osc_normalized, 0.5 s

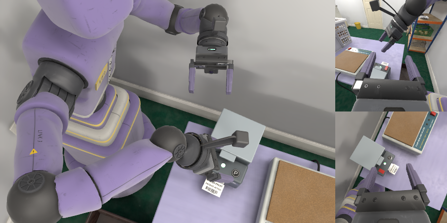R 442 -132 895, 60 25 -76, 49 -87 11, 68. L 369 0 947, 25 -97 -7, -96 -24 -11, 68. Camera 394 -341 1575, -13 38 -92, 94 34 0

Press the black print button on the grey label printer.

[-0.008, 0.000, 0.011, 0.000, 0.000, 0.000, -0.99, 0.002, 0.000, -0.001, 0.000, 0.000, 0.000, -1.00]
